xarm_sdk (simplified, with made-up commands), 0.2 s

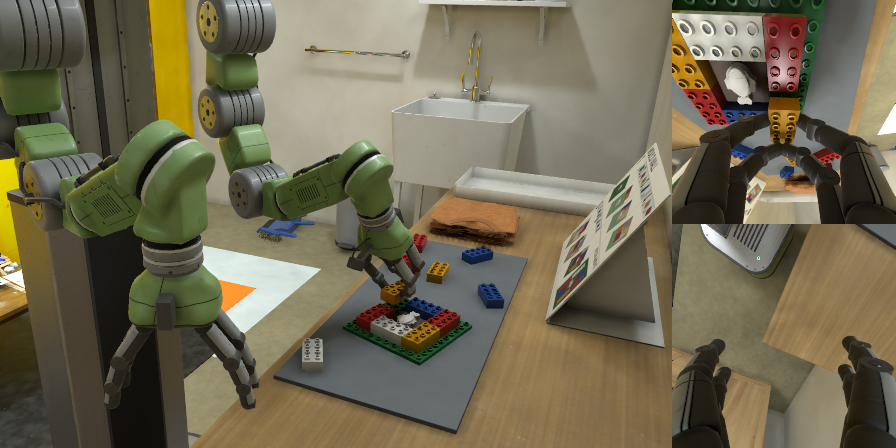R 431 -282 927, 0 0 -100, 82 57 0, 126, tips 18 -74 147, 18 74 147, -18 74 147, -18 -74 147. L 441 210 870, 7 45 -89, -99 14 0, 25, tips 18 19 146, 18 -22 146, -18 -7 144, -18 3 144. Base. Camera 880 -659 1333, -52 78 -35, 83 56 2
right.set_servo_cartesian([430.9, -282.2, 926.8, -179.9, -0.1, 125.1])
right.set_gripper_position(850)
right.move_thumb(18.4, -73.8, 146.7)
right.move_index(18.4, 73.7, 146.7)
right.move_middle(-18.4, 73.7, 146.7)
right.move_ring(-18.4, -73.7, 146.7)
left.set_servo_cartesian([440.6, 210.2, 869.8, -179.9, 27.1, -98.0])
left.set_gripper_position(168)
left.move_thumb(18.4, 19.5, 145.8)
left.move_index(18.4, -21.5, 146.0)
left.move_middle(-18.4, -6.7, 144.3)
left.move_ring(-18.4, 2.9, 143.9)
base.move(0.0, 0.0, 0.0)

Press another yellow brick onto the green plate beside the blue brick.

right.set_servo_cartesian([430.7, -282.1, 926.9, -179.9, -0.1, 125.1])
left.set_servo_cartesian([439.8, 208.8, 864.3, -180.0, 27.1, -97.5])
left.set_gripper_position(69)
left.move_thumb(18.4, -4.8, 134.5)
left.move_index(18.4, 15.0, 127.6)
left.move_middle(-18.4, 22.6, 125.9)
left.move_ring(-18.4, -25.6, 124.5)
